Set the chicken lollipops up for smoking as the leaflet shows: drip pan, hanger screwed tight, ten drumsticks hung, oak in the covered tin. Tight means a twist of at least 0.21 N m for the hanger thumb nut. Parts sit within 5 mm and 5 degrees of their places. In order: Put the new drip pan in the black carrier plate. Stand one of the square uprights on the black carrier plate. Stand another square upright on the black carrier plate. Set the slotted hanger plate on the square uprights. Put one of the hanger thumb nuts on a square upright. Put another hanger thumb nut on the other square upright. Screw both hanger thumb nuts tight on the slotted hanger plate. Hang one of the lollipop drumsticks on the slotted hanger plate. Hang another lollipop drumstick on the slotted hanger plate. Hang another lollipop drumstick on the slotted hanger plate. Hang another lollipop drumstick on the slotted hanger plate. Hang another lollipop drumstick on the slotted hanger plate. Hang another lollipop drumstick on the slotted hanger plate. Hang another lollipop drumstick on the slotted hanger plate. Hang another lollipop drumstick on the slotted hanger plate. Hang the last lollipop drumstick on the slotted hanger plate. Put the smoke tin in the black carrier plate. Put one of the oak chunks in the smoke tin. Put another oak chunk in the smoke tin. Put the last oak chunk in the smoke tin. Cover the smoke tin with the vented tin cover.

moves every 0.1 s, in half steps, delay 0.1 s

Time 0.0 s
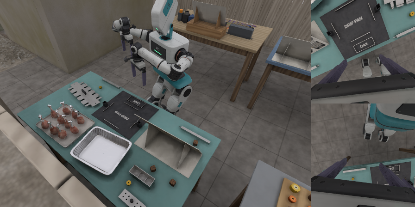C545 R441703604500600500560500420128e412669664 L469717529500600500440500580128e531672493

hold
R500494500 L500494500
R500482500e500482500 L500482500e500482500
R500466500e500466500 L500466500e500466500
R500454500e500456500 L500454500e500456500
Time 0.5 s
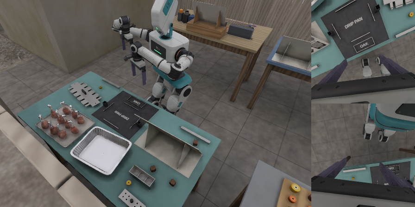C545 R441699604500600500560500420128e413668664 L469713529500600500440500580128e531671493

R500448500e500454497 L500448500e498454501
R500452500e502454499 L500452500e498454501
R500460500e500460500 L500460500e500460500
R500462500e500462500 L500462500e500460500
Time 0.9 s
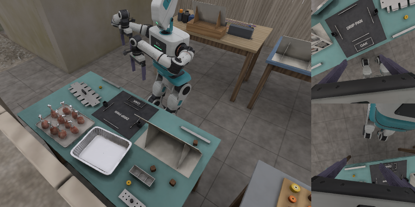C545 R441688604500600500560500420128e413655664 L469702529500600500440500580128e531658494

R500464500e500462500 L500464500e500462500
R500474500e498466504 L500474500e500468497
R500490500 Le500486497
hold
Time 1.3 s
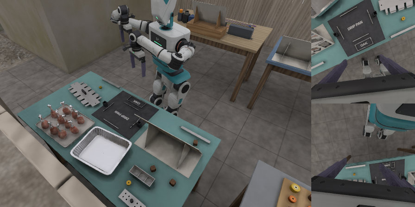C545 R441682604500600500560500420128e412649664 L469696529500600500440500580128e531652493

hold
hold
hold
B501500501
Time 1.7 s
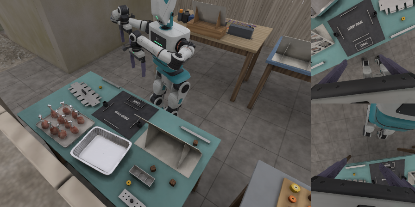C545 R441682604500600500560500420128e412649664 L469696529500600500440500580128e531652493

B505500508
B513500520
B522501533
L499502496 B531501545
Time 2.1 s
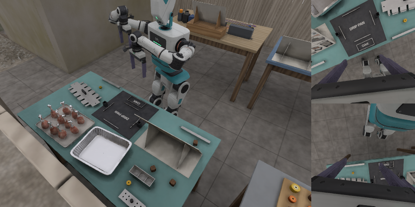C545 R439682598500600500563500423128e409649659 L470696525500600500437500577128e532652492

R499500496 B537502556
B542502564
R500500497 L502500499 B546503570
R500500497 B548503573
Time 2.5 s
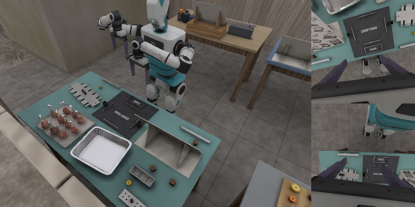C545 R432682570500600500576500435128e393649628 L475696503500600500424500565128e542652483

B549504573
L502500499 B547503572
B544503568
B540502561
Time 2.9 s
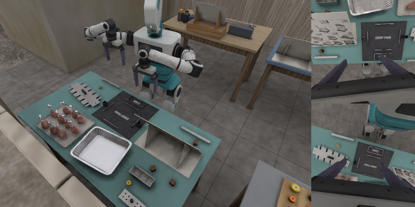C545 R430682530500600500590500456128e377649570 L489696476500600500410500544128e560652472

B534502552
B527501541
L500498503 B519501529
B511500516
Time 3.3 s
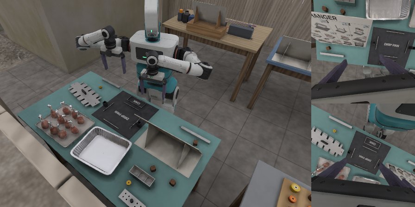C545 R433682508500600501595500468128e375649542 L499697463500600500405500532128e570652468

R498500504 L497498502
hold
L500500503
hold
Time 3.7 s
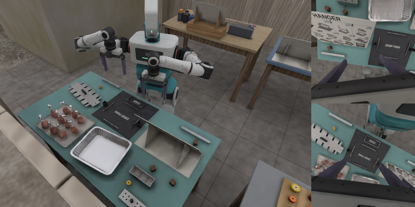C545 R433682508500600500595500469128e375649541 L499696463500600500405500531128e570652468

hold
R500500500
hold
hold
R500516483498512501460e498496504
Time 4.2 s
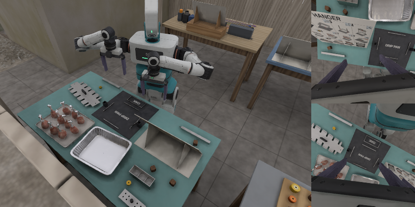C545 R433682508500600500595500469128e375649540 L499696462500600500405500531128e570652468

R500536461496526501460e497494507
R500560437494542499460e500482510
R497578416492556499500e506482501
R496588407488564501460e512500482
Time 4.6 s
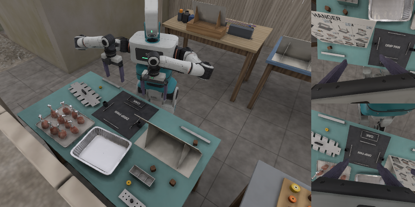C545 R433695495499600497581499442090e376646541 L499696462500600500405500531128e570652468

R497592405488566501460
R497592402488566501460
R497592402487568499480
R497594402486568498500e524546454
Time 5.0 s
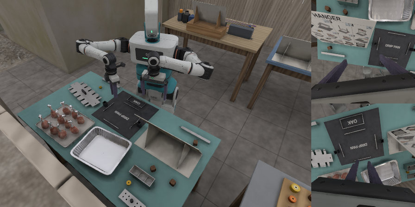C545 R432715474495599491542494410032e381652531 L499696462500600500405500531128e570652468

R497594402484566494500e527552454
R500594402483566493500
R498592403484566494500
R498590403484564494500
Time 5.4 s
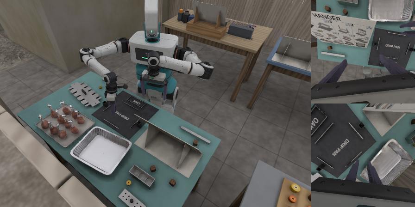C545 R431736452492598484493484402032e388663521 L499696462500600500405500531128e570652468

R498586411484560494500
R499568430487548495500
R501546453490532497500
R500522476493516497500
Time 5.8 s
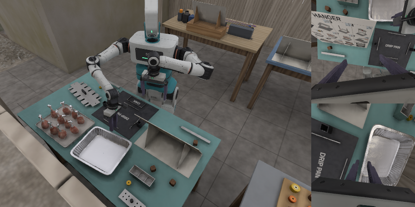C545 R431751437489597480458477412032e398672513 L499696462500600500405500531128e570652468

R501506492
hold
hold
hold
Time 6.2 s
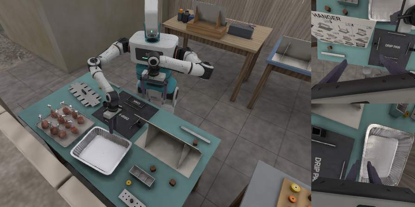C545 R431751436489597478456476413032e398672513 L499696462500600500405500531128e570652468

R497518495
R492536489
R492546489
R494544487
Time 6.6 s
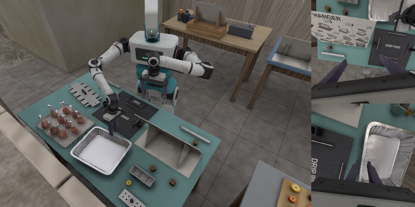C545 R430758434489597479456476413032e400676512 L499696462500600500405500531128e570652468

R494540492
R495532493
R499518496
R500506497
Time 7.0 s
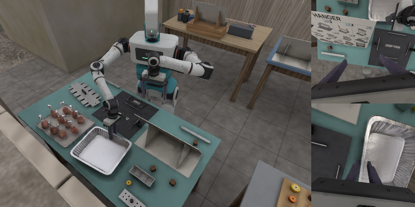C545 R429764433489597479456476413032e402680512 L499696462500600500405500531128e570652468

hold
hold
R500500500500500500468
hold
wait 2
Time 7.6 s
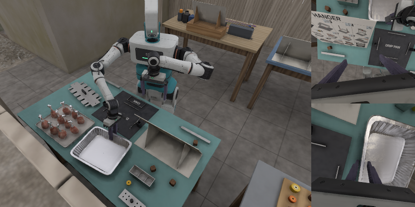C545 R429765432489597478456476413031e402680511 L499696462500600500405500531128e570652468

hold
hold
R498496501
R498478501500504500500
R500454500500510497500
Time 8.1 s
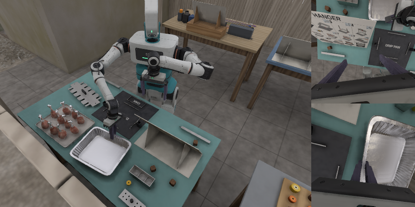C545 R429764433489597479456476413014e402679512 L499696462500600500405500531128e570652468

R501422502501528494500
R499398506503550490500
R499386506504562488500
R500384507504566485500
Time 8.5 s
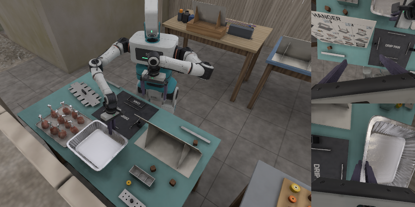C545 R429745433489598483433480429014e401669511 L499696462500600500405500531128e570652468

R500386507504568485500
R500390510502568486500
R498398514504568488500
R492408520505568489500
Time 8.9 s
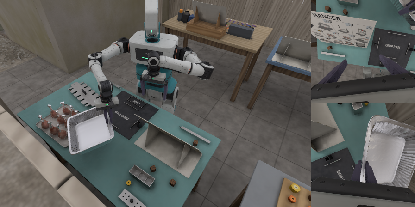C545 R428721435493599490404491472014e403658511 L499696462500600500405500531128e570652468

R490422527505568489500
R487436534506570491500
R482454544507570493500
R480468551507568493500
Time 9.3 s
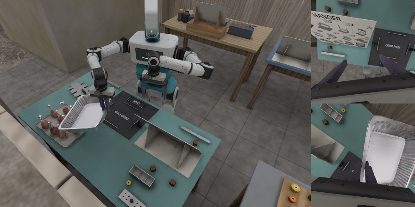C545 R426706441497600495402498519014e402653513 L499696462500600500405500531128e570652468

R477486558510568493500
R476502560511570495500e455496534
R479522557512570496500
R480538548512570499500
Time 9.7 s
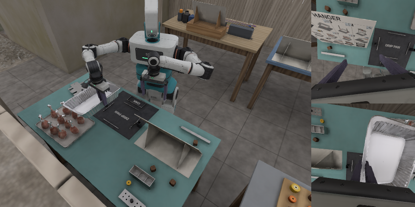C545 R422702453501600502425500566014e393651520 L499696462500600500405500531128e570652468

R483556541512570499500
R487570534513568501500
R491584526516568501500
R495596518514570502500
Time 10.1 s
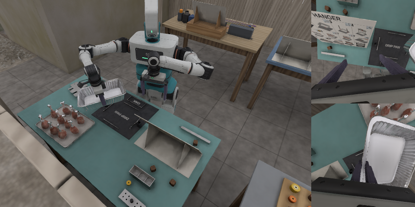C545 R418713462505600509469493595014e385656525 L499696462500600500405500531128e570652468

R498606511514570502500
R499610508515568504500
R499612506515566504500
R501606504512560504500
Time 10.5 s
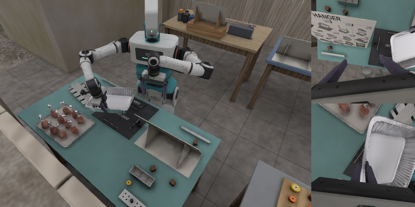C545 R417736465510598516521482596014e384666525 L499696462500600500405500531128e570652468

R501582504510546503500
R500556503507532503500
R500528500502516503500
R500508500500504500500
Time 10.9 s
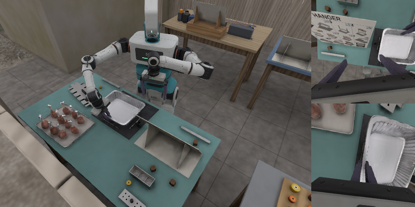C545 R417755466514597520555476580014e385675523 L499696462500600500405500531128e570652468

hold
hold
hold
R501516502501498502500
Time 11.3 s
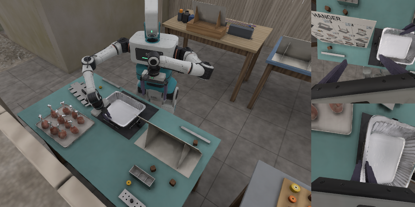C545 R417756466514597520556476579014e385676523 L499696462500600500405500531128e570652468

R503534500502498503500
R502538499
R500530500
R498516501
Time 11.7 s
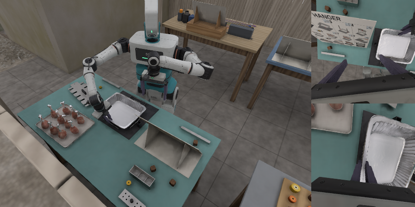C545 R417762466513597521556476579014e387679522 L499696462500600500405500531128e570652468

hold
hold
R500502500
R500502500500500503516 L500500500500500500460
L500500500500500500460
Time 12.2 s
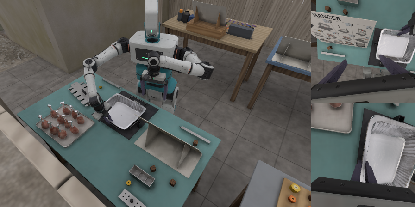C545 R418764466514597521556475579014e387680522 L499696462500600500405500531128e570652468

L500500500500500500460
hold
L500500500500500500460
L500500500500500500460
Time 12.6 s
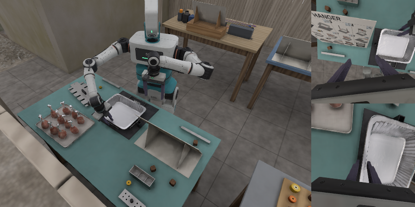C545 R418764466513597520556476579030e387680522 L499696462500600500405500531088e570652468

L500500500500500500460
L500500500500500500460
L500500500500500500460
L500500500500500500468
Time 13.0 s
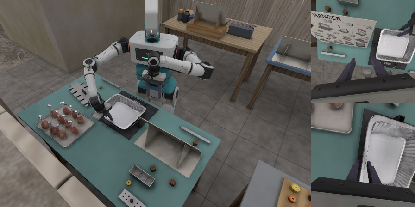C545 R417764466513597520556476579030e387680522 L499696462500600500405500531042e570652468

hold
hold
R499496498 L502502499500498500500
R498480497 L517516496496492498500e516494506
R495462493 L535534490490484492500e531484513
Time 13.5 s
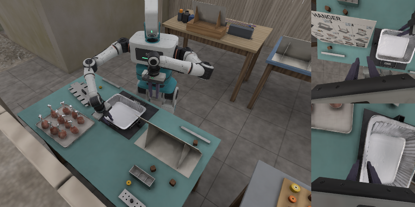C545 R417764466513597520556476579030e387679522 L499697462500600500405500530029e570652468

R493442500500496500500 L557556484484470487500e544480518
R489428512498492501500 L578576479480458485500e549496517
R489422537494486502500e462450539 L590586478477454484500
R490420563491480501500 L592588477475452481500
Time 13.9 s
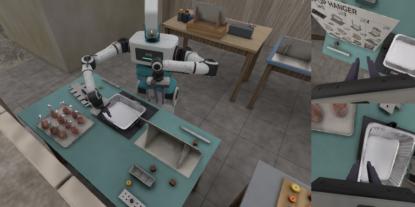C545 R415750468511597519553478582030e382670526 L514711458512599488401512504029e582651472

R490418576490478502500 L593588479475452481500
R488416580491476504500 L593588479473452482500
R490414580492474503500 L594588478469454487500
R491414582492474503500 L593588476464458491500
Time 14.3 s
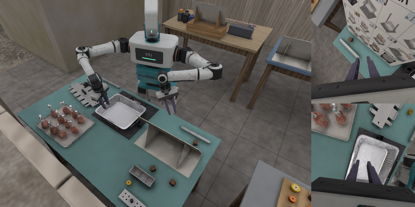C545 R413731484506599512538487592030e371661543 L534731453531592476409522465029e589660473

R491414582491476501500 L592586477461460490500
R490416580491476501500 L590586478460460492500
R488420577492476503500 L587584478460460492500
R491424570492478503500 L583578479463462492500e504544502
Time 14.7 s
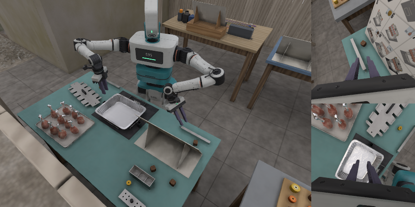C545 R411712502502600504520496598030e365657560 L555750449546581463426512433029e594671475

R495442555495482503500 L565560484471472493500
R495462538498488501500 L542540490480482497500
R498480518 L521520495490492500500
R499494506 L506504498497498500500
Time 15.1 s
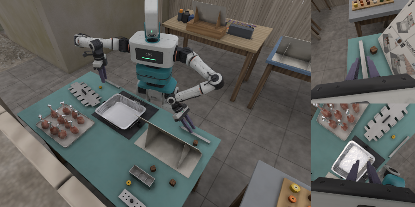C545 R410702512500600499509501600030e364655568 L567762446557571459440501420029e594676476

L500500500
hold
hold
hold
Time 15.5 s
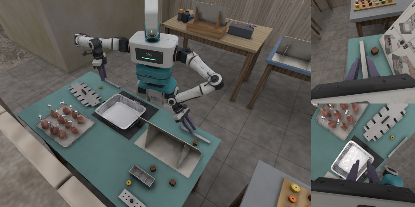C545 R409701513500600500509500600030e363655568 L567762446557571458441500419029e594677476

L511518492
L522534482
L526538482
L523530484
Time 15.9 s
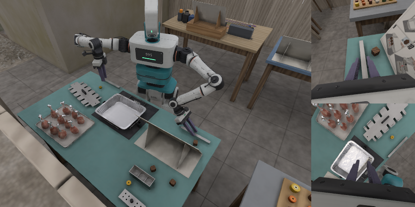C545 R410701513500600500509500600030e363655568 L571767443557571458441500419029e594678476

L513516491
hold
L500500500
hold
L500500500500498500471
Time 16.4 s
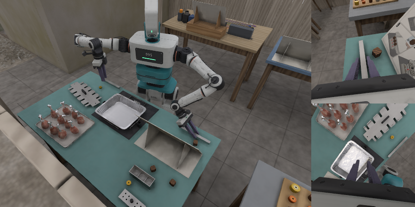C545 R410701513500600500509500600030e363655568 L573770441557571458441500419029e595679477

hold
hold
hold
hold
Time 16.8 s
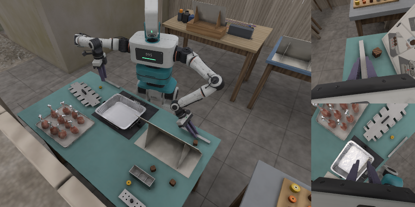C545 R410701513500600500509500600030e363655568 L573770441558571459442500419019e595679477

hold
L500496500
L498476501500500503500
L498450501498500504500
L493416500494494509500
L490388500490490517500
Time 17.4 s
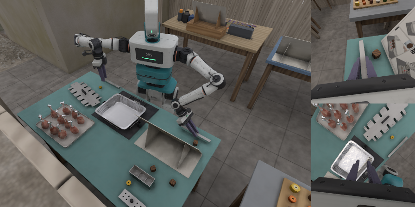C545 R410701512500600500509500600030e364655568 L573765442556572458442499419019e598677478

L488374501486488522500
L487370502484486523500
L487370502486486525500e535458539
R500500500 L486370500486486525500
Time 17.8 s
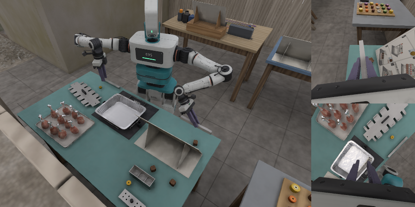C545 R410701513500600500509500600030e363655568 L570738442548576456450482415019e609667487

L478370501484484526500
L466376504485482530500
L442388511482480537500
L417404517481476543500
